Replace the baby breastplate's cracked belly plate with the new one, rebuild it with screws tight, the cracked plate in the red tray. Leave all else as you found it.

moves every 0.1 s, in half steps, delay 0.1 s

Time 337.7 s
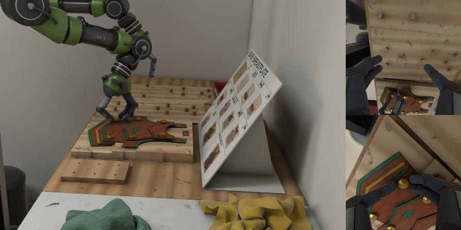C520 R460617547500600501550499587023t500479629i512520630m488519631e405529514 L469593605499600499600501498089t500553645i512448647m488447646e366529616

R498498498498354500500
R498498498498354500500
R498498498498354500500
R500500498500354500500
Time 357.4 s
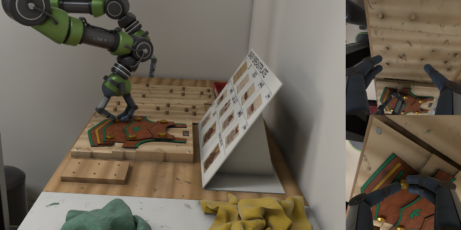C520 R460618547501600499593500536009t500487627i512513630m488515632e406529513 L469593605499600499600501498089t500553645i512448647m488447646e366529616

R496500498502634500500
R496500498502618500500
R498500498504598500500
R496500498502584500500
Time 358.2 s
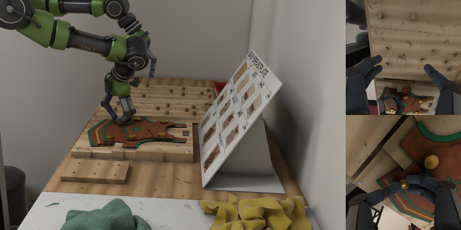C520 R460618547499600499574500432009t500488627i512513631m488515632e398531506 L469593605499600499600501498089t500553645i512448647m488447646e366529616

R498498498500492500500
hold
hold
hold
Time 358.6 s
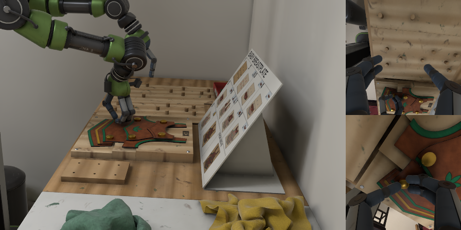C520 R460618547499600499574500432009t500487627i512513631m488515632e398531507 L469593605499600499600501498089t500553645i512448647m488447646e366529616

hold
R498498498500500500500
hold
hold
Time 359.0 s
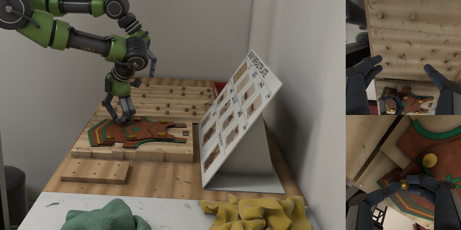C520 R460618547498600498574501432009t500487627i512513631m488515632e399531507 L469593605499600499600501498089t500553645i512448647m488447646e366529616

hold
Rt500507496i500493496m500491495
Rt500502499i500498499m500497499
Rt500499500i500501500m500501500
Rt500497500i500503500m500503500
Rt500496500i500504500m500504500
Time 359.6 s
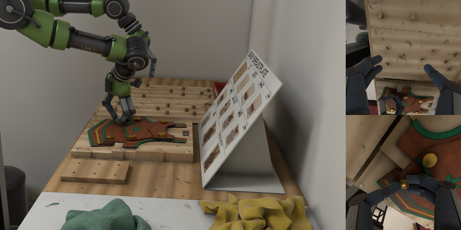C520 R460618547498600498574501433010t500487627i512514631m488515632e399531507 L469593605499600499600501498089t500553645i512448647m488447646e366529616

Rt500495501i500506500m500506500
Rt500495501m500504499
Rt500496501m500502499
Rt500497501
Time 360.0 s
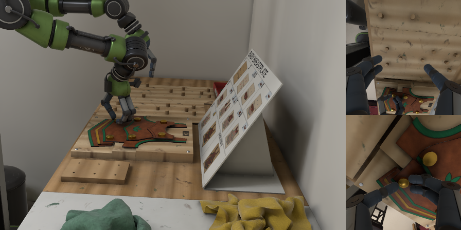C520 R460618546498600499574500433021t500481628i512519631m488520631e399531507 L469593605499600499600501498089t500553645i512448647m488447646e366529616

Rt500498501
R498494500t500499501
R500476500502500496500
R510458499504500496500
R548456495504502496500
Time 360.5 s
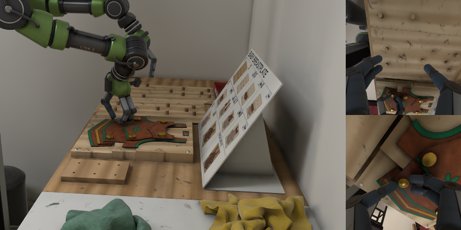C520 R460615547500600500574500433024t500479629i512520631m488520631e397531506 L469593605499600499600501498089t500553645i512448647m488447646e366529616

R588466489502504498500
R623482485
R635492484500506500500
R635498486
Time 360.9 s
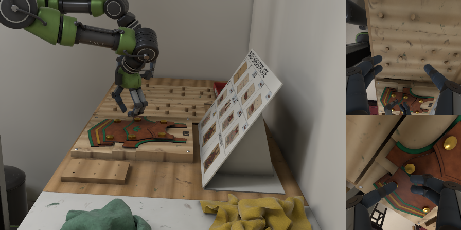C520 R474611545500600501573500431024t500479629i512520631m488520631e411529509 L469593605499600499600501498089t500553645i512448647m488447646e366529616

R619500487500506500500
R588508489
R554516491
R524524495500502498500 L496498498
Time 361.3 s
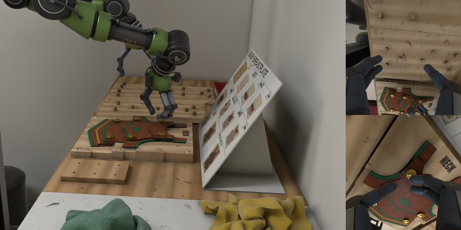C520 R495612543500600501571501429024t500479629i512520631m488520631e429522512 L469593605499600499600501498089t500553645i512448647m488447647e366529616

R508524498
R500516500
hold
R498502500
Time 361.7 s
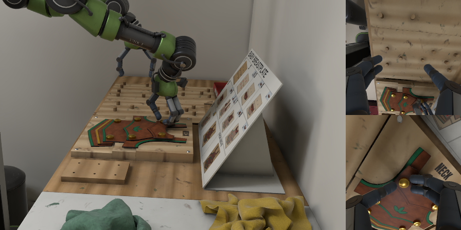C520 R496615542501600501570500429024t500479629i512520631m488520631e433520513 L469593605499600499600501498089t500553645i512448647m488447646e366529616

hold
hold
hold
Ri500499500m500499500
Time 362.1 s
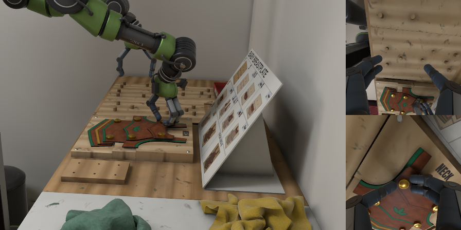C520 R496616542501600501570500429024t500479629i512520631m488520631e433520513 L469593605499600499600501498089t500553645i512448647m488447646e366529616

R498498502498502500500t500505500i500495500m500495500
hold
R498498502498506500500t500505500i500495500m500495500
R498498502500510500500t500505500i500495500m500495500
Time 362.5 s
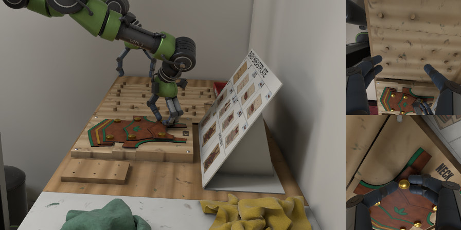C520 R496616543500600500570500428016t500483629i512516631m488517631e433520513 L469593605499600499600501498089t500553645i512448647m488447646e366529616

R498498500500526500500t500500501i500495500m500499500
R498498500500540500500t500501500i500499500
R496500500500546500500t500505496i500496497m500495497
R496500500500544500500t500511493i500493495m500491495
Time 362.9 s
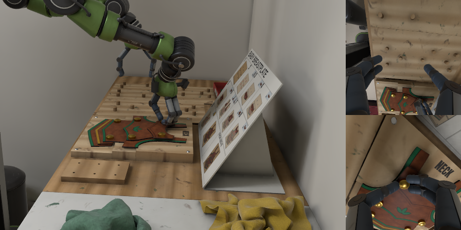C520 R496615543500600500558499419014t500484630i512514631m488516631e429522512 L469593605499600499600501498089t500553645i512448647m488447646e366529616

R496500500500550500500t500514491i500490494m500488494
R496500500500560500500t500510494
R496500500500568500500t500509495
R496500500500572500500i500490494m500487493
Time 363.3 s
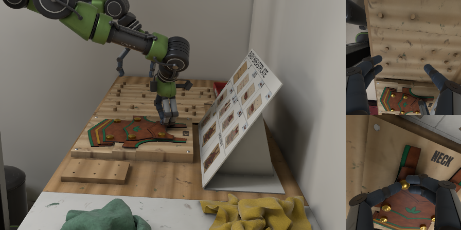C520 R496615543500600499531499405009t500488627i512513631m488516631e423525510 L469593605499600499600501498089t500553645i512448647m488447646e366529616

R496500500500572500500
R496500500500574500500
R494500502500574500500
R494500502500574500500
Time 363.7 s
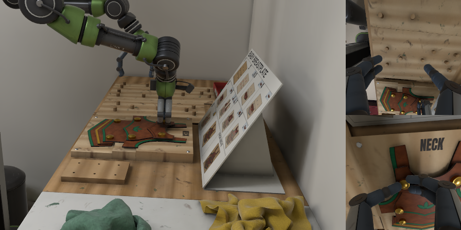C520 R497615543500600499490499400009t500488627i512513631m488516632e415527509 L469593605499600499600501498089t500553645i512448647m488447646e366529616

R494500502500572498500
R494500502500572498500
R494500502500572498500
R494500502500570500500
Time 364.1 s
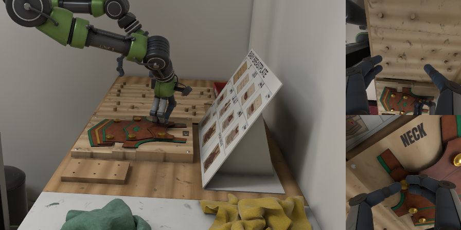C520 R497615542500600499451499413009t500488627i512513631m488516631e409529508 L469593605499600499600501498089t500553645i512448647m488447646e366529616

R494500502500550500500
R494500502502528500500
R494500504
R494500504500504500500
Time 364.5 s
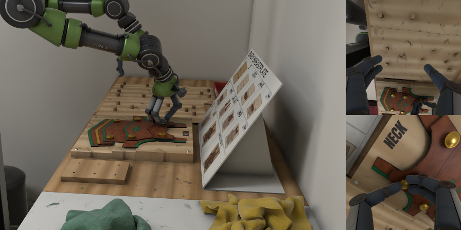C520 R497615542500600500430500429009t500488627i512513631m488516631e406530508 L469593605499600499600501498089t500553645i512448647m488447647e366529616

hold
hold
hold
R498498500500500500500
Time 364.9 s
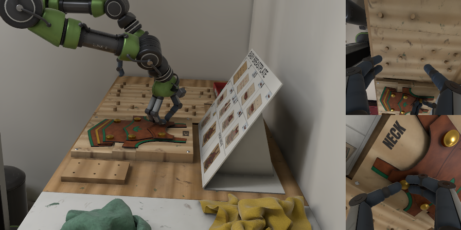C520 R497615542500600500429500430009t500488627i512513631m488516631e406530508 L469593605499600499600501498089t500553645i512448647m488447647e366529616

hold
hold
hold
hold
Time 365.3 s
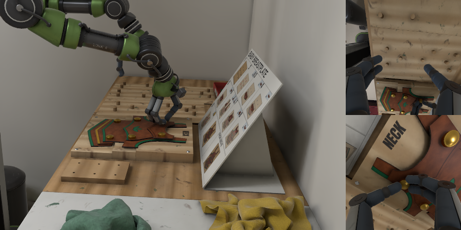C520 R497615542500600500429500429009t500488627i512513631m488516631e406530508 L469593605499600499600501498089t500553645i512448647m488447646e366529616

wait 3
Rt500507496i500493496m500491495
Rt500502499i500498499m500497499
Rt500499500i500501500m500501500
Rt500497500i500503500m500502500
Rt500496500i500504500m500504500
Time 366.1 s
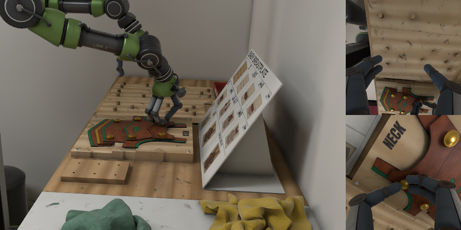C520 R497615542500600500429500430011t500487627i512514631m488517632e406530508 L469593605499600499600501498089t500553645i512448647m488447647e366529616

Rt500495501i500506500m500505500
Rt500495502i500505500m500503500
Rt500495502m500501499
hold
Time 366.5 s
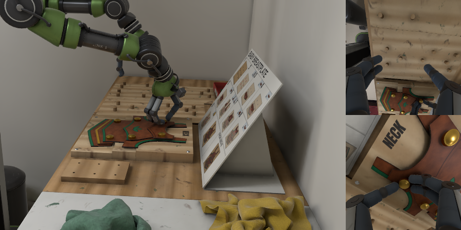C520 R497615542500600500429500430023t500480629i512520631m488521631e406530508 L469593605499600499600501498089t500553645i512448647m488447646e366529616

Rm500499499
R498494498500498500500t500499501
R496476498500488500500
R493462490500472500500
R494464466500440500500
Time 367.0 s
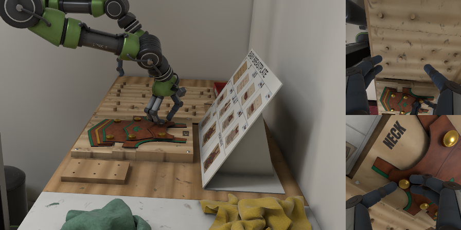C520 R496613542500600500433500426024t500479629i512520631m488520631e405530508 L469593605499600499600501498089t500553645i512448647m488447647e366529616

R494478436500410500500
R497492414500384500500
R498498404500372500500
R498500404500372500500
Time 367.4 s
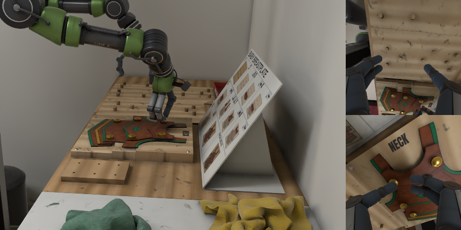C520 R496610530501600499485499401024t500479629i512520631m488520631e410529505 L469593605499600499600501498089t500553645i512448647m488447646e366529616

R497502410500380502500
R496510432500404502500
R495520456500432502500
R497526478500458502500
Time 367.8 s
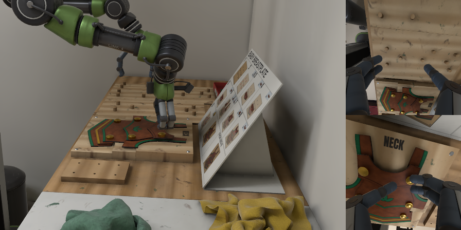C520 R495612518501600500543500410024t500479629i512520631m488520631e421526503 L469593605499600499600501498089t500553645i512448647m488447646e366529616

R497526490498476502500
hold
R498508498
hold
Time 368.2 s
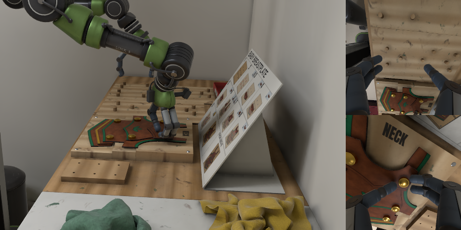C520 R495615516500600500552500415024t500479629i512520631m488520631e425524503 L469593605499600499600501498089t500553645i512448647m488447646e366529616

hold
hold
R498500504t500505500i500494500m500495500
R498500506502502500500
R498500506502506500500t500505500m500495500
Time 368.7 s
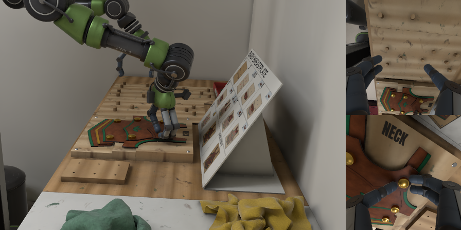C520 R495616517500600499552500415017t500483630i512516631m488517631e425524503 L469593605499600499600501498089t500553645i512448647m488447646e366529616

R498500502502510500500t500505500i500494500m500495500
R498500502500526500500t500505500i500499499m500499500
R498500502500540500500t500503498i500497498m500497498
R498500502500546500500t500507494i500494495m500494496
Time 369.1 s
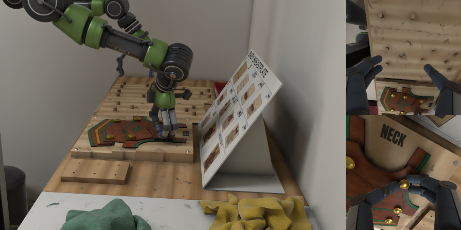C520 R495616517500600500541500409013t500486630i512515632m488517631e423525503 L469593605499600499600501498089t500553645i512448647m488447646e366529616

R498500500500544498500t500511492i500489494m500489494
R498500500500550498500t500511493i500488494m500488494
R496500500500560500500
R496500502500570500500
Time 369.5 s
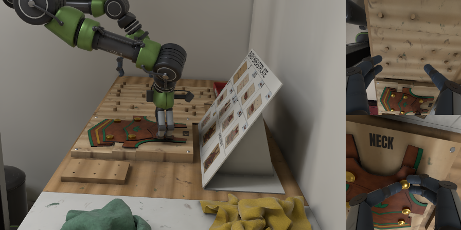C520 R496616517500600500514500401010t500489626i512514631m488516631e418527502 L469593605499600499600501498089t500553645i512448647m488447646e366529616

R496500502500572500500t500509495
R496500502500574500500
R496500502500572500500
R496500502500574500500
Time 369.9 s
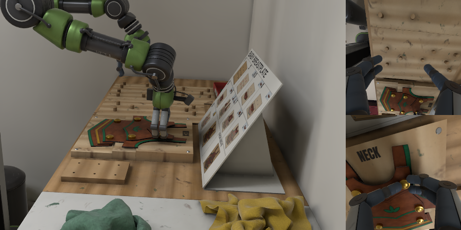C520 R496616517500600500468500405010t500489626i512514631m488516631e410529503 L469593605499600499600501498089t500553645i512448647m488447646e366529616

R496500502500574498500
R496500502500574498500
R496500502500574498500
R494500502500572500500
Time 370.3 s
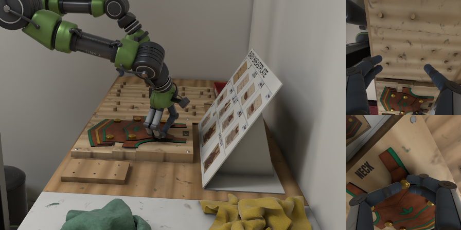C520 R496616517500600499436500423010t500488626i512514631m488516631e403530503 L469593605499600499600501498089t500553645i512448647m488447646e366529616

R494500502500570500500
R494500504500550500500
hold
hold
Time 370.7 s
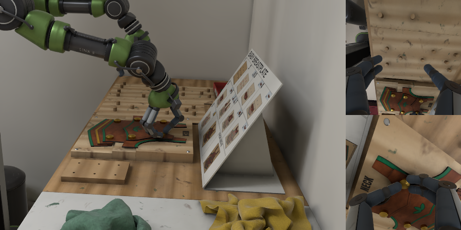C520 R496615516500600499416500446010t500488626i512514631m488516631e399531504 L469593604499600499600501498089t500553645i512448647m488447646e366529616

hold
hold
R498498502500500500500
hold
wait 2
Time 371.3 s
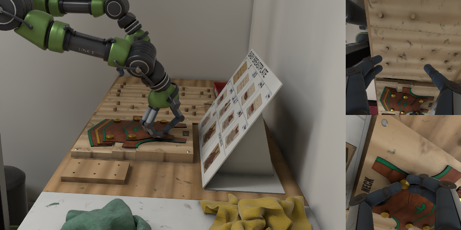C520 R496615516500600499415500447010t500488626i512514631m488516631e399531504 L469593605499600499600501498089t500553645i512448647m488447646e366529616

R498498500500500500500
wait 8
Rt500505498i500494497m500493497
Rt500501500i500499500m500499500
Rt500499500i500501500m500501500
Rt500497500i500503500m500503500
Rt500495500i500505500m500505500
Rt500492501i500508500m500507500
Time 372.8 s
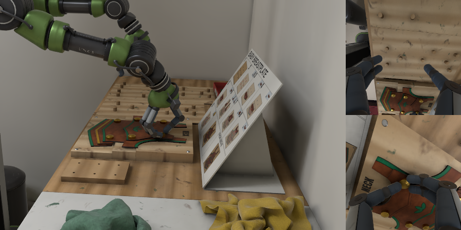C520 R496615516500600499415500447013t500487627i512516632m488518632e399531504 L469593605499600499600501498089t500553645i512448647m488447646e366529616

Rt500489502i500509499m500507499
Rt500491502
hold
Rt500497501
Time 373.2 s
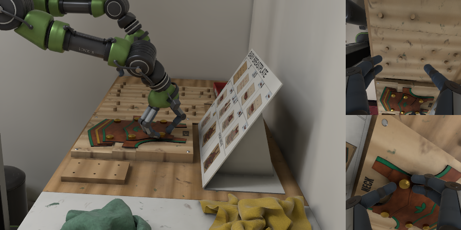C520 R496615516500600499415500447031t500476629i512524631m488525631e399531504 L469593605499600499600501498089t500553645i512448647m488447646e366529616

R498488500
R496468502500502500500
R492444498t500499500
R485422487500502500500
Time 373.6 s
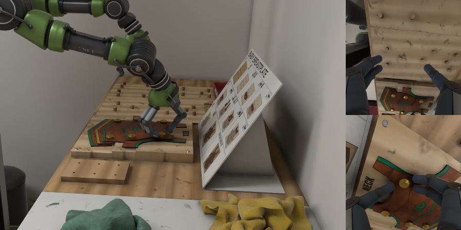C520 R496613517500600499415500447034t500474629i512525631m488526631e398531504 L469593605499600499600501498089t500553645i512448647m488447646e366529616

R474414461
R458420430
R447432409
R440440399
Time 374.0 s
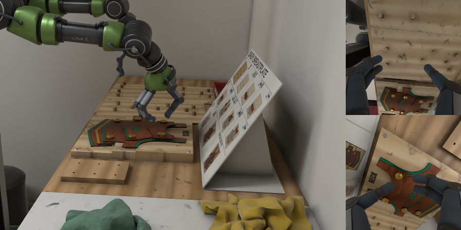C520 R491599509500600500415500448035t500474629i512525631m488526631e389531503 L469593605499600499600501498089t500553645i512448647m488447646e366529616

R444448405
R455458422
R469472448
R482484473
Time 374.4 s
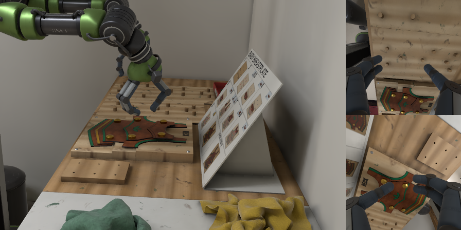C520 R483591495501600500415500448035t500474629i512525631m488526631e383531505 L469593605499600499600501498089t500553645i512448647m488447646e366529616

hold
hold
hold
R498500500
